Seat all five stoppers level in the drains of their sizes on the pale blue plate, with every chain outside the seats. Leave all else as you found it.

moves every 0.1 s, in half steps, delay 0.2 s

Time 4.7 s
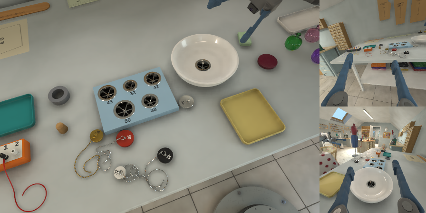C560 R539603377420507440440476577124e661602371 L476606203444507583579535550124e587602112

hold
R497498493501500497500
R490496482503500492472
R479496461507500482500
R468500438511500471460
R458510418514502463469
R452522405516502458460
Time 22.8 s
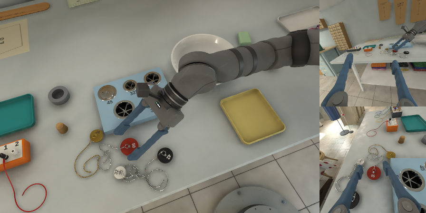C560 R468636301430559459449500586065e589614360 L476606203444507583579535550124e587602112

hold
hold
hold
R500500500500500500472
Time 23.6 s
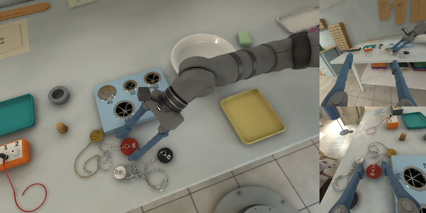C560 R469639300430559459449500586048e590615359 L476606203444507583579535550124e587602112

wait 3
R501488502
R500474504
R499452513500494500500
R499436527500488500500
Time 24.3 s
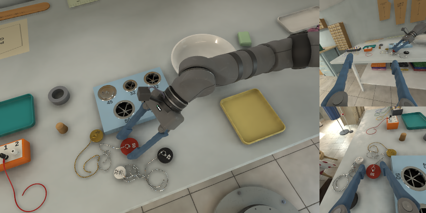C560 R469637301430559459449500586048e590615360 L476606203444507583579535550124e587602112

R495438548500482500500e486452539
R492452571499478498500e490450542
R487480589499474498500e494456536
R483504601500474500500e491462528
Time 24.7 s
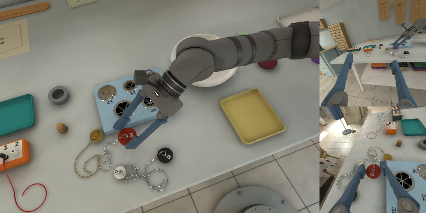C560 R468628307434559453442500582048e588608365 L476606203444507583579535550124e587602112

R479516601500476500500
R477516593501482502500
R481512567
R489508540
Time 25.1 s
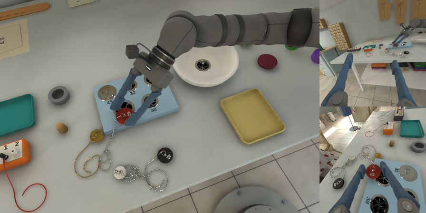C560 R465630323441559445432500573048e586602369 L476606203444507583579535550124e587602112

R495506518500498500500
hold
hold
hold
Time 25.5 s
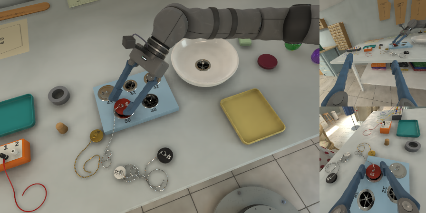C560 R464631328442559443430500572048e584601369 L476606203444507583579535550124e587602112

R500500500
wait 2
R500506500
R500514500
R500518500
R500516500
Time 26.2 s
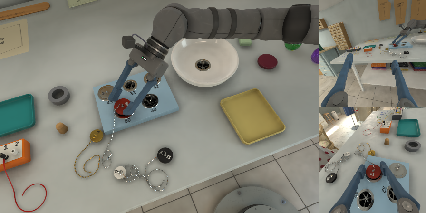C560 R464631328442559443430500572048e584601369 L476606203444507583579535550124e587602112

R500512500
R500510500
hold
hold
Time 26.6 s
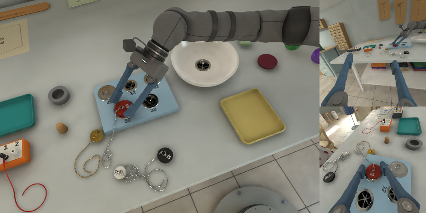C560 R464634328442559443430500572048e584602369 L476606203444507583579535550124e587602112

hold
R500500500500500500510
R500500500500500500509
hold
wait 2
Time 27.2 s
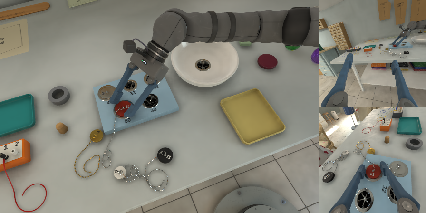C560 R464634328442559443430500572051e585602369 L476606203444507583579535550124e587602112

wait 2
R500492500
R500484500500500500471
R500482500
hold
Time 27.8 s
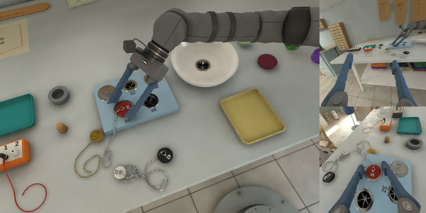C560 R464634328442559443430500572052e584602369 L476606203444507583579535550124e587602112

R500496500
R500504500
R500510500
R500516500
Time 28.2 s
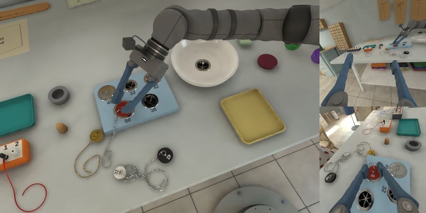C560 R464632328442559443430500572028e584601369 L476606203444507583579535550124e587602112

R500518500
R500518500
R500514500
hold
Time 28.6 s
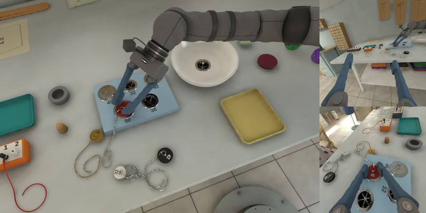C560 R464634328442559443430500572028e584602369 L476606203444507583579535550124e587602112

hold
R499500498
R495486493502502499510
R480474480500506500500
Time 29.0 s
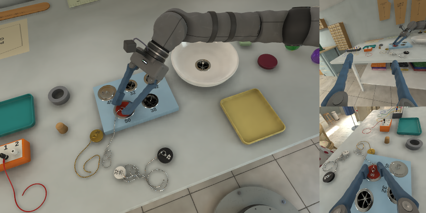C560 R464634328442558443430500571028e585602369 L476606203444507583579535550124e587602112

R462464462500510500526
R437470440500516500500
R420482422500522500500
R416496417498524501500e435516432
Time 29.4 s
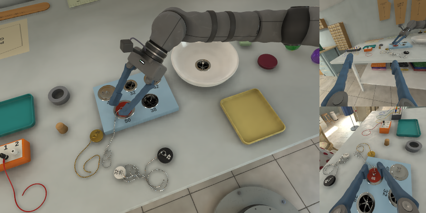C560 R460630324440559445433500574033e580601367 L476606203444507583579535550124e587602112

R425506424499522503500
R445516445
R468522468501510502500
R485518485
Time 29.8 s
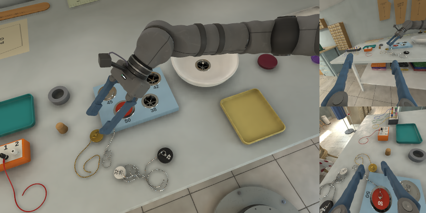C560 R447630312434558452441501581054e571603357 L476606203444507583579535550124e587602112

hold
hold
R500502500
hold
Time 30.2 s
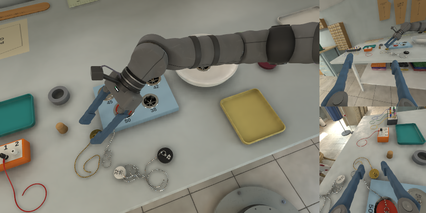C560 R445632309433558454444500583054e570604354 L476606203444507583579535550124e587602112

hold
R501514502
R501528502
R500536500
R500534500
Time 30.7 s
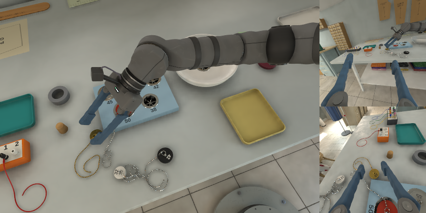C560 R445633309433558455444500583054e570605354 L476606203444507583579535550124e587602112

R500524500
R500514500
hold
hold
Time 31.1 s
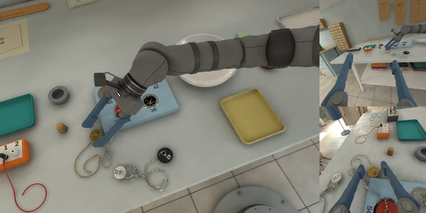C560 R445638309433558454444500583054e571606353 L476606203444507583579535550124e587602112

R500500500500500500472
hold
R500500500
hold
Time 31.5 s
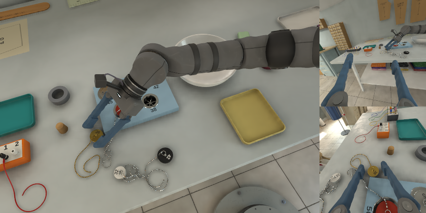C560 R445639309433558454444500583054e571606353 L476606203444507583579535550124e587602112

hold
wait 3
R494486501
R488470503
R477442512500502500500
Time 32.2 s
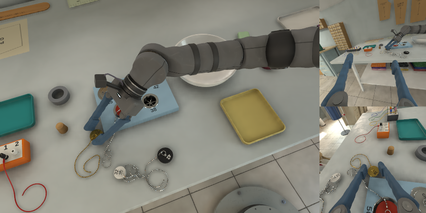C560 R445639309433558454444500583036e571606353 L476606203444507583579535550124e587602112

R477422521500506500500
R501414528500508500500
R537422530500508500500
R579440526500510500500e563504560
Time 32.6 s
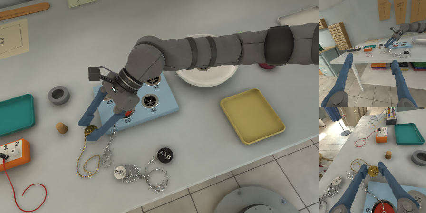C560 R442630311432558456445500584036e568601355 L476606203444507583579535550124e587602112

R609462524500510500500
R629482524500510500500
R634498531500512500500
R632514542499512498500
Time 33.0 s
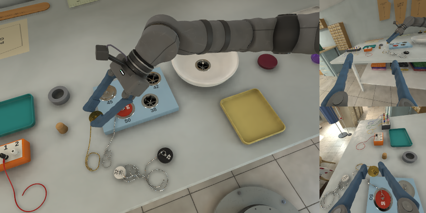C560 R454620315429558460451499587036e580603365 L476606203444507583579535550124e587602112

R623528557499510498500
R600540574499508498500
R576548583500508500500
R547548573
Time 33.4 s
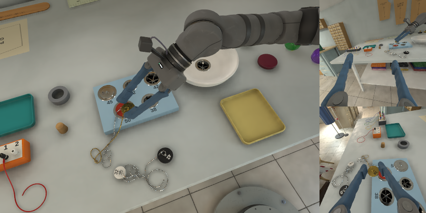C560 R474623323427558465457500590036e600604374 L476606203444507583579535550124e587602112

R525540557500504500500
R511526535
hold
hold
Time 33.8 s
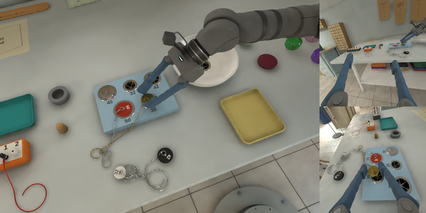C560 R482630334426558467459500591036e610604377 L476606203444507583579535550124e587602112

hold
hold
hold
R501508502
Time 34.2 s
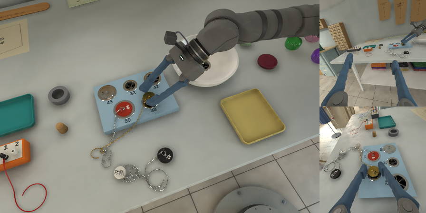C560 R482631335426558467460500591036e610604377 L476606203444507583579535550124e587602112

R501514502
R500518500
R500518500
R500514500
R500510500
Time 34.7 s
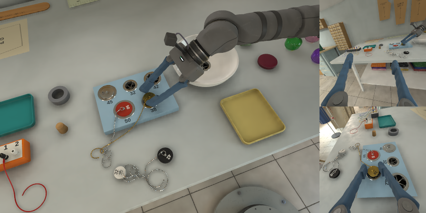C560 R482633335426558467460500591036e611605377 L476606203444507583579535550124e587602112

R500506500
R500504500
hold
hold
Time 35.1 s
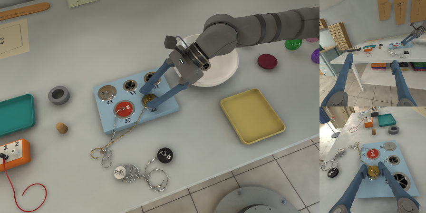C560 R482634335426558467460500592036e611605377 L476606203444507583579535550124e587602112

R500502500500500500510
R500502500500500500509
hold
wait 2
R501502497
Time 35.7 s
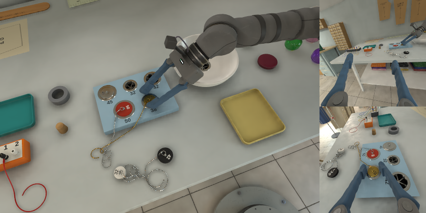C560 R482634335425558467460500592044e611605377 L476606203444507583579535550124e587602112

R501498497
R501488497
R501484497500500500471
R500484500
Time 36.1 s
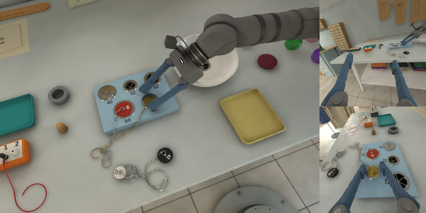C560 R482634335426558467460500592045e611605377 L476606203444507583579535550124e587602112

hold
R500500500
R500506500
R500514500
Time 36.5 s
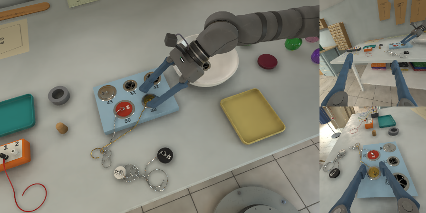C560 R482632335425558467460500592021e611604377 L476606203444507583579535550124e587602112

R500518500
R500520500
R500516500
hold
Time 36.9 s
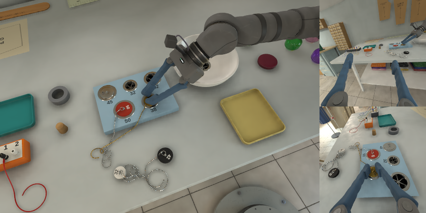C560 R482634335425558467460500592015e611605377 L476606203444507583579535550124e587602112

hold
hold
R499504498
R500492496501500497508
R505480481501498497500
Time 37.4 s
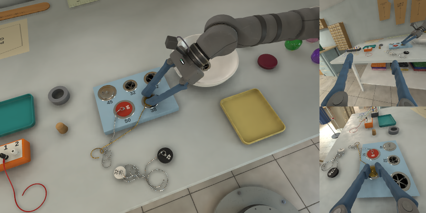C560 R482634335425558467460500592015e612605377 L476606203444507583579535550124e587602112

R511468460501494497523
R518466431501492497500
R524476404501488497538
R528486385501486497500
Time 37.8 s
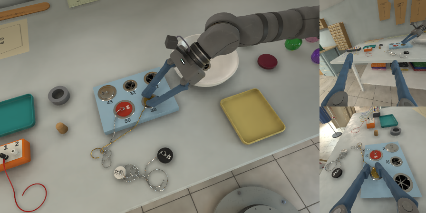C560 R483630330427559466458500591036e610604377 L476606203444507583579535550124e587602112

R532490379501484497504
R533496376501484497500
R534498378501486497500
R529508391501486497500
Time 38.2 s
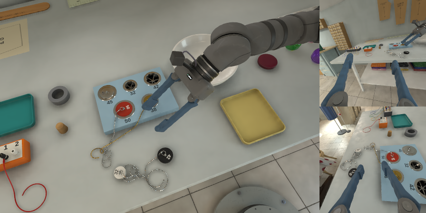C560 R488628311430560461451500587058e606607374 L476606203444507583579535550124e587602112

R524516411501488497500
R516522441
R510522463
R505516482
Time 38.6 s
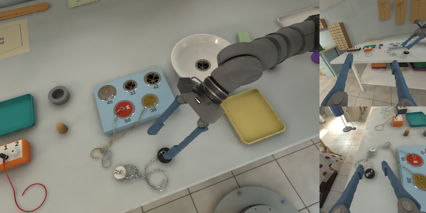C560 R492630296434561457445500584058e602611370 L476606203444507583579535550124e587602112

hold
hold
hold
hold
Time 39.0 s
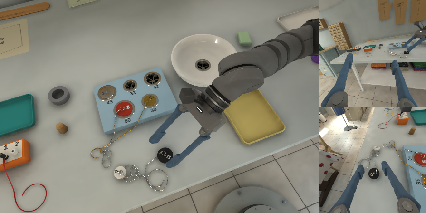C560 R493632294434561456445500583058e602612369 L476606203444507583579535550124e587602112

R500516500
R500528500
R500536500
R500534500
R500524500
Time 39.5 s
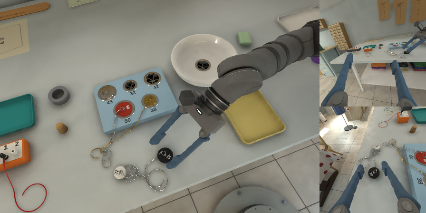C560 R493636294434562456445500583058e603613368 L476606203444507583579535550124e587602112

hold
R500508500
R500504500
hold
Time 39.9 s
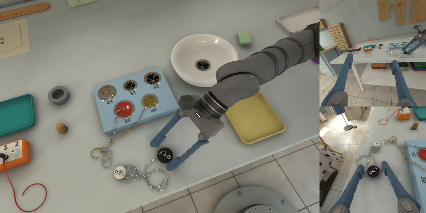C560 R493639294434561456445500583058e604614367 L476606203444507583579535550124e587602112

R500500500500500500472
hold
hold
hold
hold
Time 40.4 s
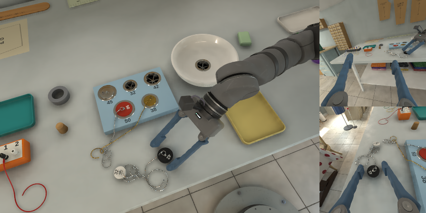C560 R493639294434561456445500583051e604614367 L476606203444507583579535550124e587602112

hold
hold
hold
hold
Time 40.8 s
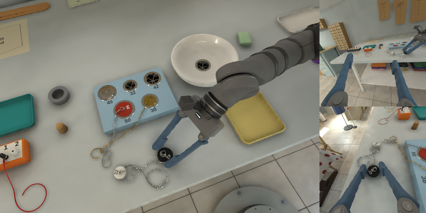C560 R493639294434561456445500583040e604614367 L476606203444507583579535550124e587602112

hold
R498488501
R494474507
R478456525500498500500
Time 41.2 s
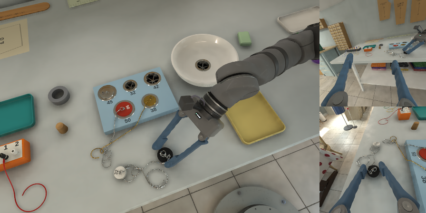C560 R493639294434561456445500583040e604614367 L476606203444507583579535550124e587602112

R463444549
R447444578500496500500
R442452602499494498500e477452532
R443462619500494500500
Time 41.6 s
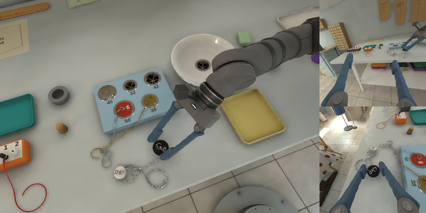C560 R488631300435562456444500583040e601609371 L476606203444507583579535550124e587602112

R445468629500494500500
R452476635
R456480639501496502500
R466486642501494502500
